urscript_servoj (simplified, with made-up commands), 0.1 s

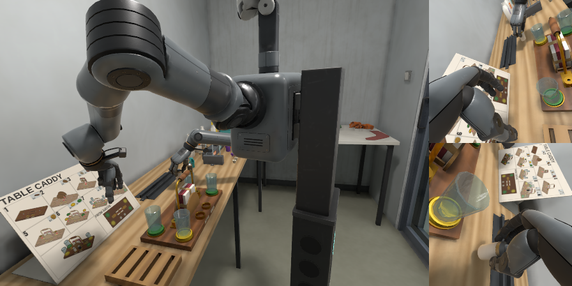R joints 18 29 -31 104 45 -61 -45, 577 -98 93, 34 -8 -94, 24 97 0, 25, tips 17 25 123, 25 68 124, 6 67 125, -13 41 57. L joints 49 117 -68 130 121 -30 -35, 440 348 230, -1 0 -100, -71 71 0, 72, tips 17 -2 123, 28 -90 125, 6 -91 124, -13 -40 66. Torso joints 738. Base. Camera -183 691 545, 53 -80 -27, -84 -53 -6
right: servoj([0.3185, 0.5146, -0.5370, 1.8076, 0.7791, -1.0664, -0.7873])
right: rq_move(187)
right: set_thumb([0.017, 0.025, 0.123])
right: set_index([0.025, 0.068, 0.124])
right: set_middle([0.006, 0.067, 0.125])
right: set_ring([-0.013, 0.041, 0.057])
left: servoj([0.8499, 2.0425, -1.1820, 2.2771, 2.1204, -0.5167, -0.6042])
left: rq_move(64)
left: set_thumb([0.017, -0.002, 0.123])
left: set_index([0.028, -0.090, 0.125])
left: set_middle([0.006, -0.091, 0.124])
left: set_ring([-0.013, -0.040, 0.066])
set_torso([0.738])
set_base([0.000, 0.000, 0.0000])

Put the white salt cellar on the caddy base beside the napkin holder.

right: servoj([0.3439, 0.5378, -0.5315, 1.9270, 0.8155, -1.1709, -0.7484])
right: rq_move(227)
right: set_thumb([0.018, 0.034, 0.121])
right: set_index([0.025, 0.063, 0.123])
right: set_middle([0.006, 0.062, 0.123])
left: servoj([0.8498, 2.0433, -1.1829, 2.2766, 2.1227, -0.5166, -0.6073])
left: rq_move(62)
left: set_index([0.028, -0.091, 0.125])
left: set_middle([0.006, -0.092, 0.124])
left: set_ring([-0.013, -0.040, 0.067])
set_base([0.000, 0.000, 0.0002])
